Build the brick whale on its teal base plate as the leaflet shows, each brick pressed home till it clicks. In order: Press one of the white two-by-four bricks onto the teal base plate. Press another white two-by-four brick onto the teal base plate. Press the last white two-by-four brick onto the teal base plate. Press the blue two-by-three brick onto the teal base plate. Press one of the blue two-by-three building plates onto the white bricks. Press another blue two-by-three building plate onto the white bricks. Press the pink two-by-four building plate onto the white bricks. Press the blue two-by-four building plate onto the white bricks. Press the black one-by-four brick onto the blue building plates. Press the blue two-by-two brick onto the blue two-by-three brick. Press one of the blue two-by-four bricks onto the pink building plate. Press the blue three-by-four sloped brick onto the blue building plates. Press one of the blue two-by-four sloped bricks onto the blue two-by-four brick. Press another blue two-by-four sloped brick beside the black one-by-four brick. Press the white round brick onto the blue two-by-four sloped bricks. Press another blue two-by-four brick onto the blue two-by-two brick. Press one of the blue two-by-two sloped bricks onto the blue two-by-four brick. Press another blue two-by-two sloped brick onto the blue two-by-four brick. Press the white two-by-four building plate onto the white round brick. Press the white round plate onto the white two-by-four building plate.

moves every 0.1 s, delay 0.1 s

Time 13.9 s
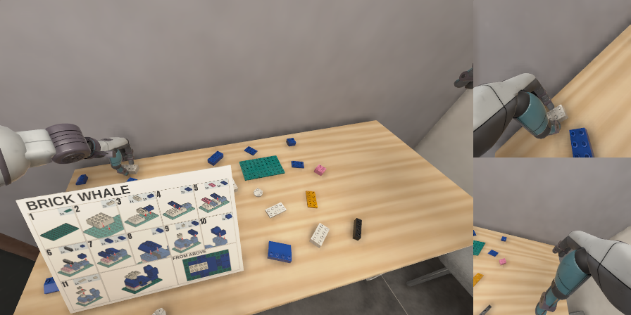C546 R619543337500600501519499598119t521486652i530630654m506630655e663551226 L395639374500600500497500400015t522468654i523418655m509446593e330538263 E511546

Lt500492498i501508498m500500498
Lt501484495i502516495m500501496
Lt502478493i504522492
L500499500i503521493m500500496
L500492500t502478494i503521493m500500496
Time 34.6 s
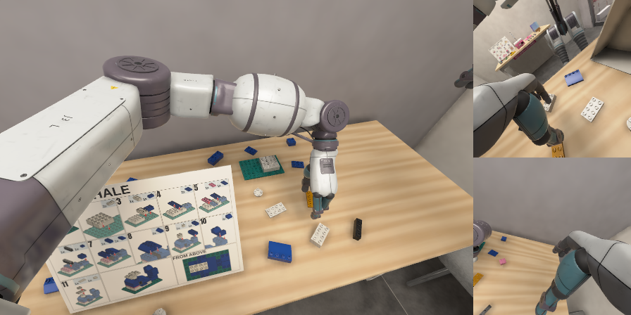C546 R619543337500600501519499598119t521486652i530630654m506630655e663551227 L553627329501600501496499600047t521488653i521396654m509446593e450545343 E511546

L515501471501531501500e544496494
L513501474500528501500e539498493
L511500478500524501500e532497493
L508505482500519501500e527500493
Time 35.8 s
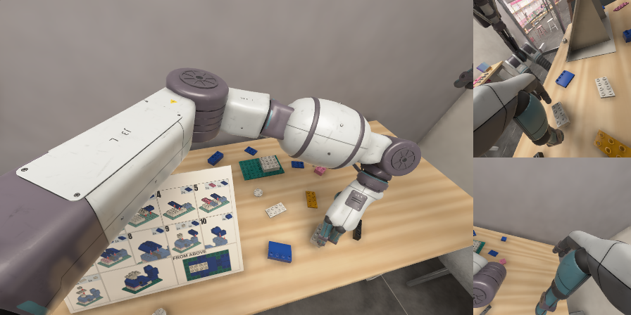C546 R619543337500600501519499598119t521486652i530630654m506630655e663551226 L563632310500600501564499577047t521488653i521396654m509446593e478549337 E511546

hold
L497502500
L494504500499500500500
L493505499
L494505499
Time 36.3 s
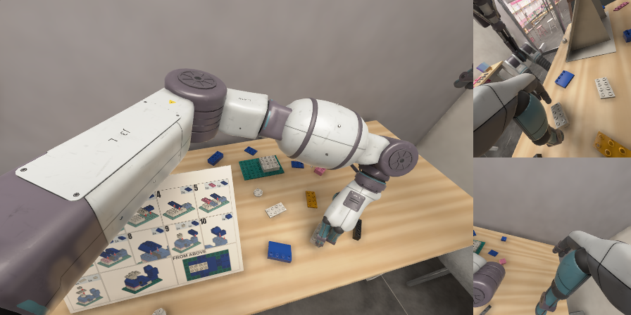C546 R619543337500600501519499598119t521486652i530630654m506630655e663551226 L561633310500600500563500577047t521488653i521396654m509446593e477550338 E511546

L496508500
L498512500
L500512500
L500508500
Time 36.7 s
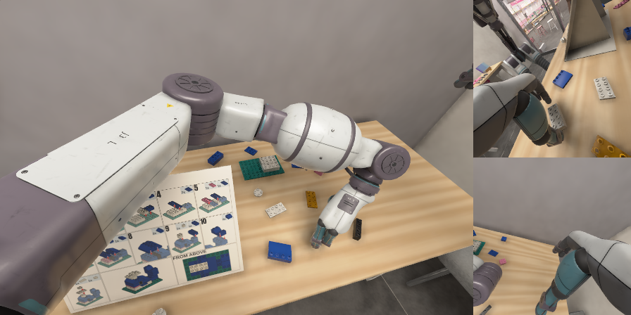C546 R619543337500600501519499598119t521486652i530630654m506630655e663551226 L560636310500600500563500577047t521488653i521396654m509446593e475552338 E511546

L500504500500501500500e502499500
hold
hold
hold
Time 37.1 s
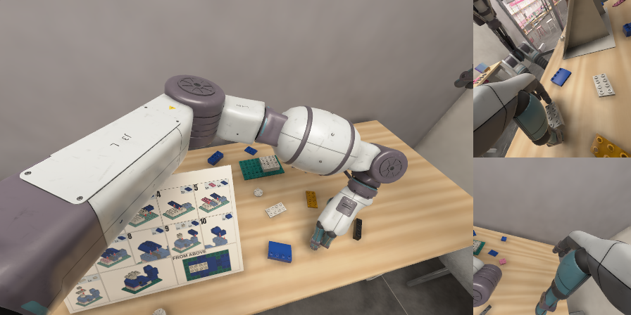C546 R619543337500600501519499598119t521486652i530630654m506630655e663551226 L560639309500600500564500577047t521488653i521396654m509446593e476553337 E511546

Lt500496500i500505500
Lt500494500i500506500
Li500506500
Lt500496500i500505500
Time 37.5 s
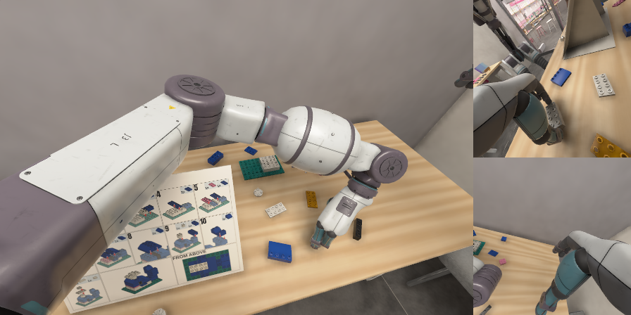C546 R619543337500600501519499598119t521486652i530630654m506630655e663551226 L560639309500600500564500577040t521484653i521401654m509446593e476553337 E511546

Lt500501500i500501500
Lt501490499i502510499m500500498
Lt501479497i503520497m500501496
Lt502471495i504527495
L500496500m500500496
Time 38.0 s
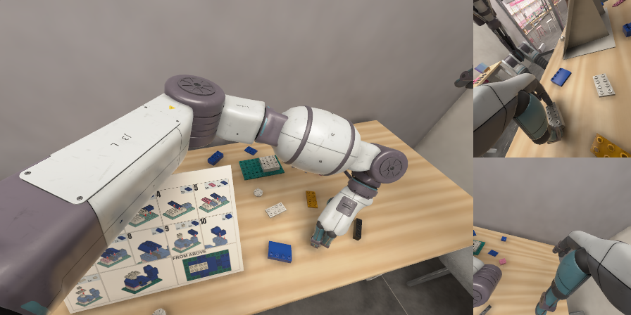C546 R619543337500600501519499598119t521486652i530630654m506630655e663551226 L560639309500600500564500577037t522482653i522403654m509446591e476553337 E511546

L500489500t502471495i503528495m500500496
L498480503500499500500m500500496
L495471507500497500500m500500496e490483505
L490471516500493500500e482482507
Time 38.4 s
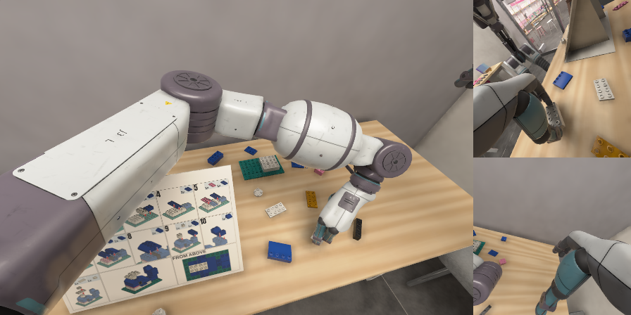C546 R619543337500600501519499598119t521486652i530630654m506630655e663551226 L559633310500600500563500577036t521481653i521404654m509446586e475551338 E511546

L483482526499490500500m500500496e474489507
L475493537499485500500e465495508
L470498547500482500500m500500497e458498507
L467500551500480500500m500499498e457501506
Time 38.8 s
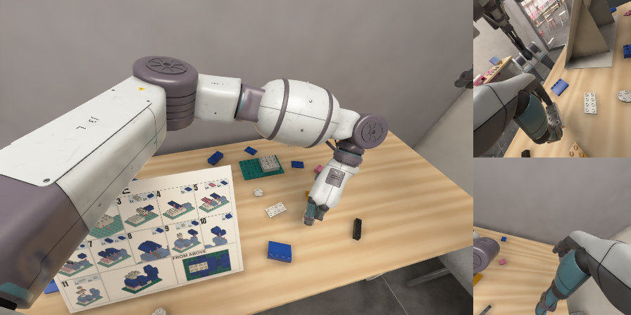C546 R619543337500600501519499598119t521486652i530630654m506630655e663550226 L551625323500600500548500588036t521481653i521404654m509446581e464545341 E511546

L466500552499479500500e457500504
L466500552500479500500m500498498e460500502
L466499553500480500500e462499500
L467500550500481500500e469500500
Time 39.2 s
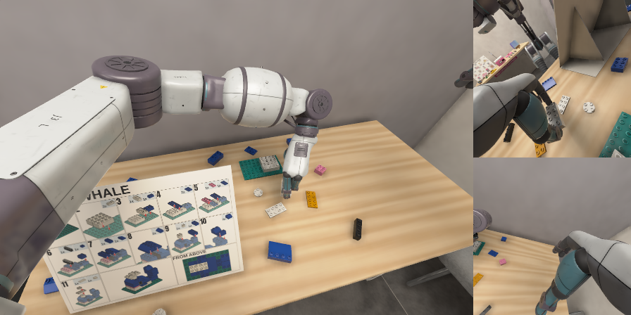C546 R619543337500600501519499598119t521486652i530630654m506630655e663551226 L538625343500600499523500597037t521481653i521404654m509445579e445545343 E511546

L469501547500481500500e472501499
L473500543501483500500e476500498
L476500537501486500500e481500498
L480502530501488500500e487501499
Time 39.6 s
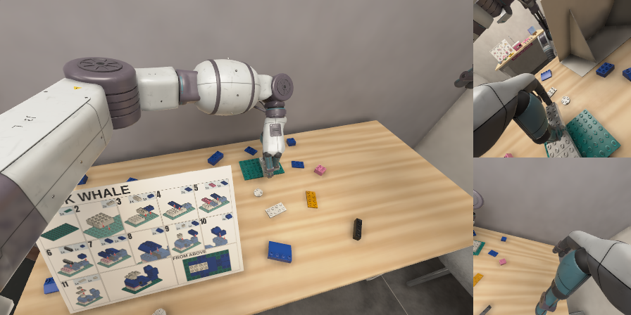C546 R619543337500600501519499598119t521486652i530630654m506630655e663551226 L524626365501600499492501600037t521481653i521404654m509444578e433546342 E511546

L485504524501490500500
L489509518500493500500
L492517512500495500500
L496520507
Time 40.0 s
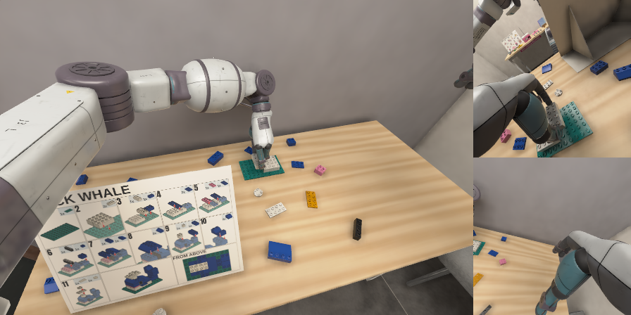C546 R619543337500600501519499598119t521486652i530630654m506630655e663551226 L518629375501600499479501598037t521481653i521404654m509444578e429547342 E511546

L498516503
L500508501
L500504499
hold
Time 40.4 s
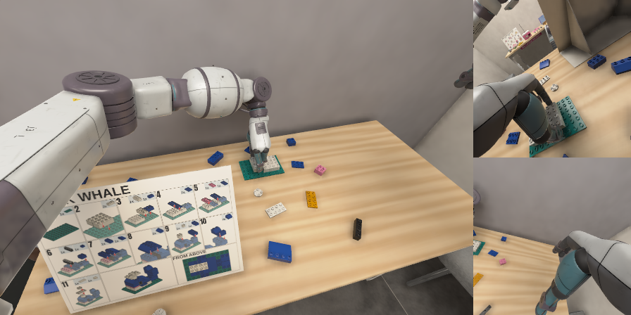C546 R619543337500600501519499598119t521486652i530630654m506630655e663551226 L517634376501600499478501597037t521481653i521404654m509444578e429551341 E511546

L500501500
Le501496501
hold
hold
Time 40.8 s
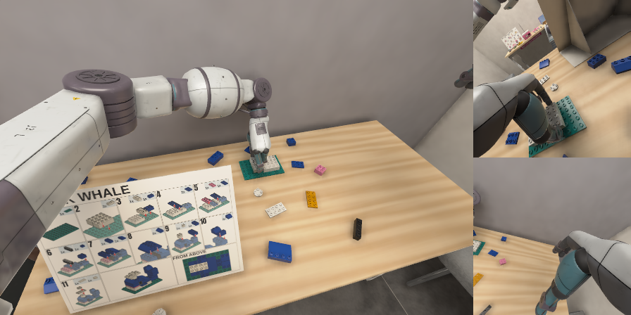C546 R619543337500600501519499598119t521486652i530630654m506630655e663550226 L517634376501600500478501598037t521481653i521404654m509444578e430551342 E511546

hold
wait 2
L502501500500499501500
L504501501t504471495
L505501501
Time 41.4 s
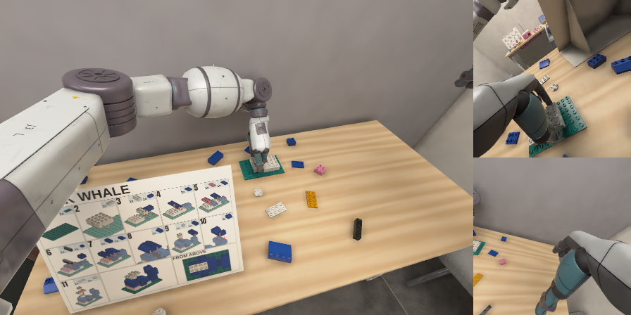C546 R619543337500600501519499598119t521486652i530630654m506630655e663551226 L517634376500600500477500597037t521481653i521404654m509444578e430550342 E511546

L503501501500500501500
L502502501
hold
L501503500
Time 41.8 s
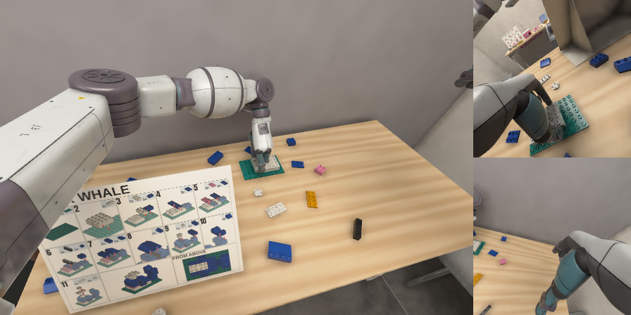C546 R619543337500600501519499598119t521486652i530630654m506630655e663551226 L519635377499600500477500597037t523481653i521404654m509444578e432551342 E511546

L500504500t501471494
L500504499
hold
L500502500
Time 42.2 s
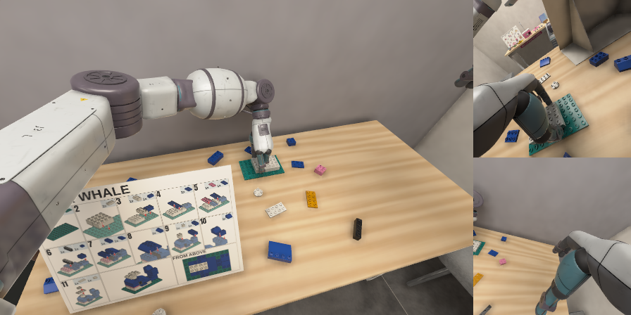C546 R619543337500600501519499598119t521486652i530630654m506630655e663551227 L519636377499600500477500597037t523481653i521404654m509444578e433551342 E511546

hold
hold
L500507500
L500511500
L500514499
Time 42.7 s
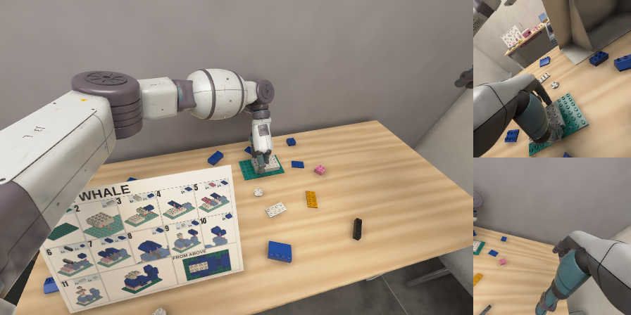C546 R619543337500600501519499598119t521486652i530630654m506630655e663551227 L519637377499600500477500597037t522481653i521404654m509444578e433552342 E511546

L500516499
L500515500
hold
L500510500
L500507500
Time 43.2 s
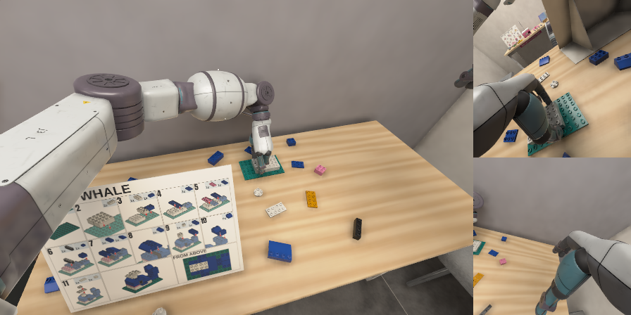C546 R619543337500600501519499598119t521486652i530630654m506630655e664551227 L519638377499600500477500597037t522481653i521404654m509444578e433553342 E511546

hold
hold
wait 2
L500504500
L500501500t501478497i503521497e500496500
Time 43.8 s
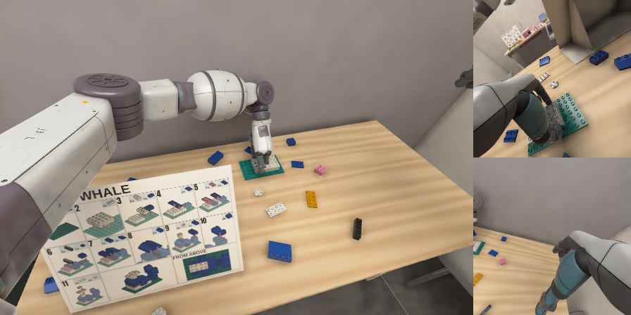C546 R619543337500600501519499598119t521486652i530630654m506630655e663551227 L519637377499600500477500597037t522481653i521404654m509444578e433553342 E511546

L500501500t500493499i501507499
Lt500501500i500501500
Li500499500
hold
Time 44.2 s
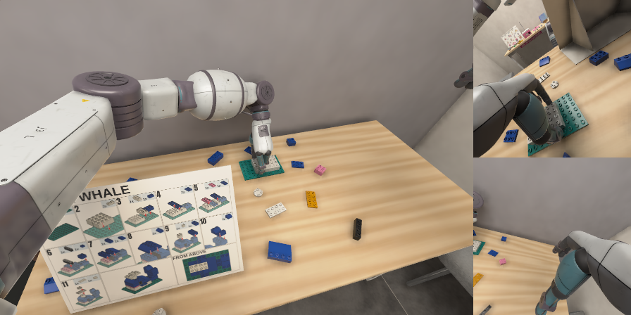C546 R619543337500600501519499598119t521486652i530630654m506630655e663551227 L519637377499600500477500597040t522484653i521403654m509444578e433552342 E511546

L500501500t501500500i500499500
Lt500502500i500497500
Lt500504500i500495500m500501504
Lm500502509
Lt499502500m500502509
L500498500t499500500m500501509
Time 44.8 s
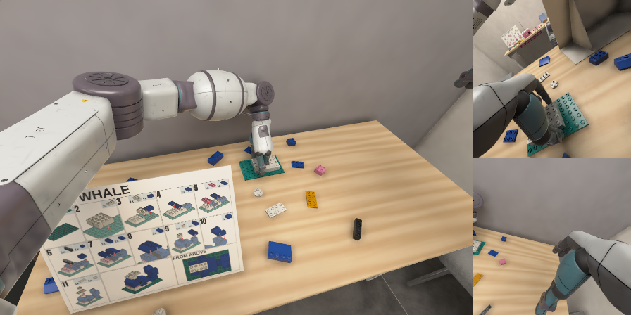C546 R619543337500600501519499598119t521486652i530630654m506630655e663551226 L519638377499600500477500597045t522487653i521398654m509445582e433552342 E511546

L500492500m500500506
L499484499t500497500i500502500m500499505
L495477496t500494500i500506500
L489476491t500491500i500509500e479485499
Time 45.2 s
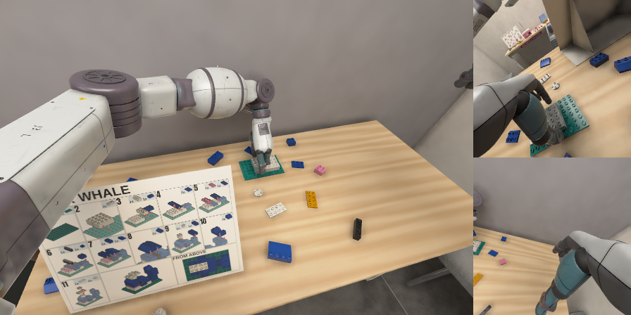C546 R619543337500600501519499598119t521486652i530630654m506630655e663551226 L519635377499600500477500597045t521487653i521397654m509446591e432550342 E511546

L477484482500499500500t500489500i501511500e466487497
L467494472t500499500i500502500e453492492
L457499465499498499500t501494500i501506500m500500498e442496487
L452500462499498499500t500502500i500501500m499500500e439496483
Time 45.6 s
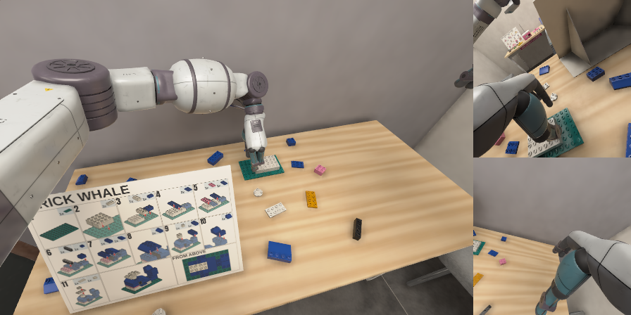C546 R619543337500600501519499598119t521486652i530630654m506630655e663551226 L510627369499600500476499597030t521477653i522408654m509445593e418545340 E511546

L452501461499498500500t500497500i500504500e440496479
L455500463499498500500t500497500i500502500m500500501e448497479
L461501468t500496500e455498479
L467502473499499500500t500498500i500502500e463499481
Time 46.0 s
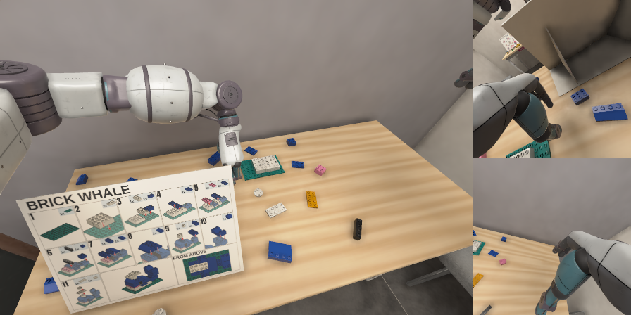C546 R619543337500600501519499598119t521486652i530630654m506630655e664551226 L492627355499600501474499596028t521477653i522410654m508446593e393543332 E511546

L474505478t501489498i502512498m500500497e472501484
L480509483499499500500t500500501i500500501m499500500e479503487
L487511489t500498500i500501500m500500501e486503491
L491512493t499504501i499495501
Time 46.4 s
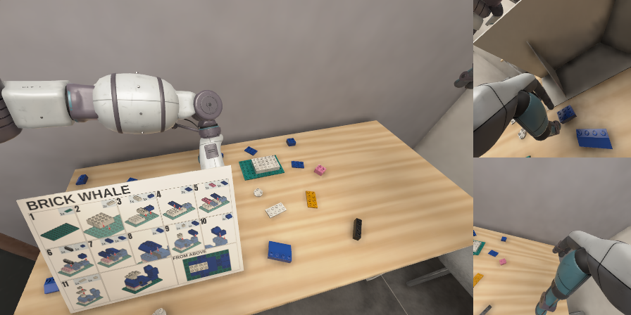C546 R619543337500600501519499598119t521486652i530630654m506630655e663551226 L478629343500600501472499596017t522468652i523417654m508446591e379543325 E511546

L496507497
hold
hold
hold
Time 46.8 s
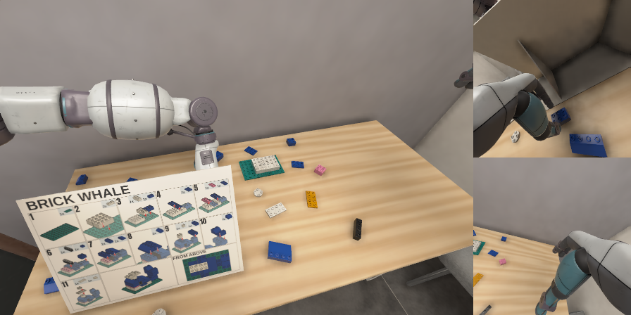C546 R619543337500600501519499598119t521486652i530630654m506630655e663551226 L476632341500600500472500596023t521472653i522413655m509446593e377544324 E511546

hold
L499502500
L497504499
L497505498
L497505498
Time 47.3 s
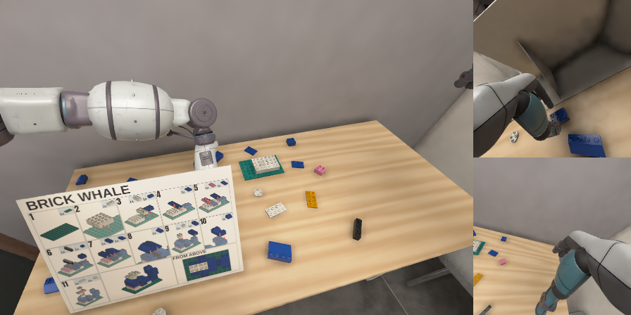C546 R619543337500600501519499598119t521486652i530630654m506630655e663551226 L475633341500600500472500596023t521472653i522413655m509446593e377545323 E511546

L498509499
L499512500
L500511501
L501507501
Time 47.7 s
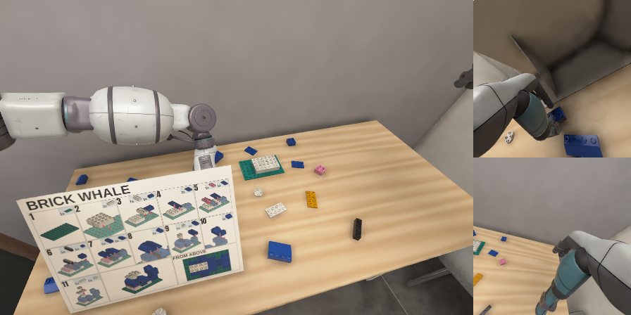C546 R619543337500600501519499598119t521486652i530630654m506630655e663551226 L474637340500600500472500596023t521472653i522413655m509446593e377547323 E511546

L501504500
L500501499
hold
hold
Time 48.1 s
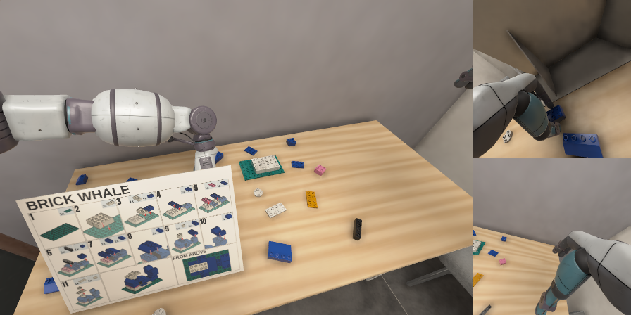C546 R619543337500600501519499598119t521486652i530630654m506630655e663551226 L475639341500600500472500596023t521472653i522413655m509446593e377548323 E511546

Lt500497500i500502500
Lt500493500i500505500
hold
Lt500495500i501505500
Lt500501500i500502500
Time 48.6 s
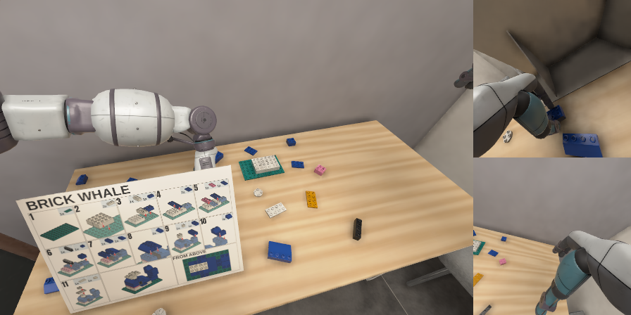C546 R619543337500600501519499598119t521486652i530630654m506630655e663551226 L475639341500600500472500596016t521467653i523416655m509446593e377548323 E511546

Lt500493498i501508498m500500498
Lt501484496i502516496m500501496
Lt502477493i503521493
L500499500m500500496
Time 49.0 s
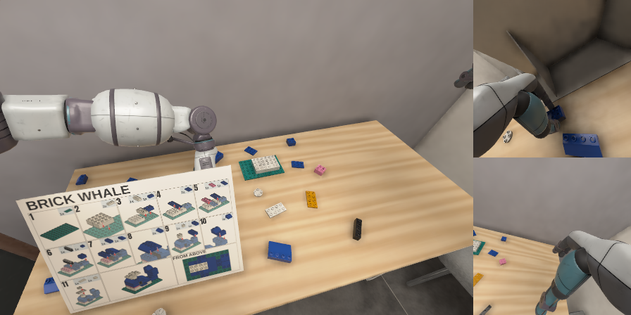C546 R619543337500600501519499598119t521486652i530630654m506630655e663551226 L475639341500600500472500596013t521466653i523419655m509446591e377548323 E511546

L500493500t503478494i504521494m500500496
L501485501m500500496e498491500
L503476504i503521494m500500496e502486503
L508470508500501500500e505486505
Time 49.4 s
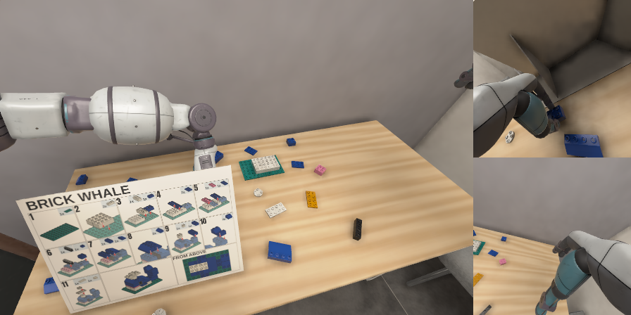C546 R619543337500600501519499598119t521486652i530630654m506630655e663551226 L475635341500600500472500596012t521465653i524419655m509446586e377546323 E511546

L517475516m500500496e516491511
L525486526499501500500e528496517
L533496534499502500500m500500496e540501522
L538500540e546503523
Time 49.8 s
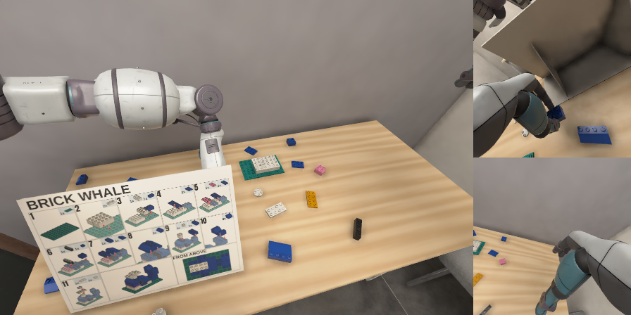C546 R619543337500600501519499598119t521486652i530630654m506630655e663551227 L481625348500600500473500596012t521465653i523419655m509446582e383542328 E511546

L538501539501502500500m500499498e547503521
L534500535e545503518
L529500529501501500500e538503513
L524501525501501500500e535503511
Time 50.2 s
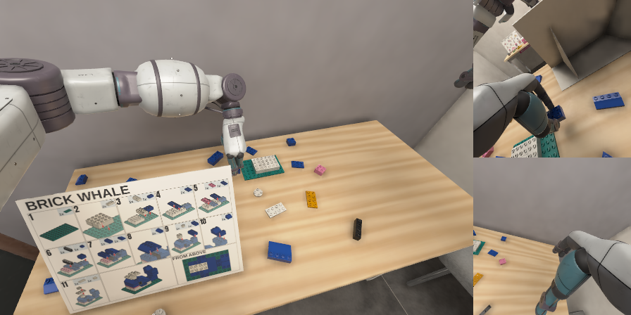C546 R619543337500600501519499598119t521486652i530630654m506630655e663551226 L495625362500600499475501597012t521465653i523419655m509445579e403543336 E511546

L519503520e528503508
L515507516e523504506
L509514510
L505519506
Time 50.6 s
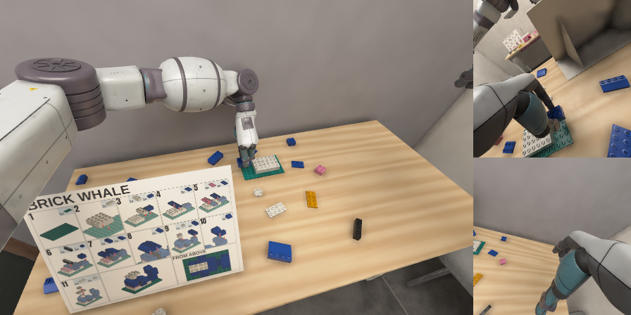C546 R619543337500600501519499598119t521486652i530630654m506630655e663551226 L506627373500600499477501597012t521465653i523419655m509445579e416545340 E511546

L502518502
L501512501
L500506500
L500502500
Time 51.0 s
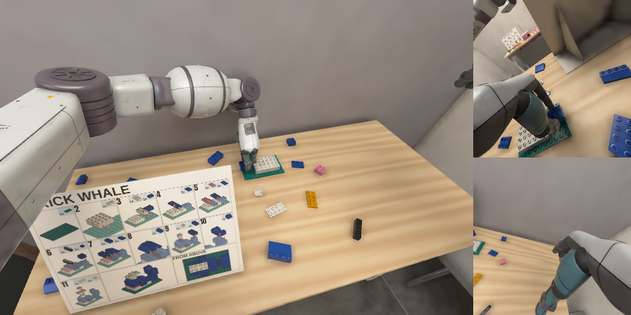C546 R619543337500600501519499598119t521486652i530630654m506630655e663551226 L507633374500600500477500597012t521465653i523419655m509445579e419549340 E511546

hold
hold
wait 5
L502501500
L504502501500499500500
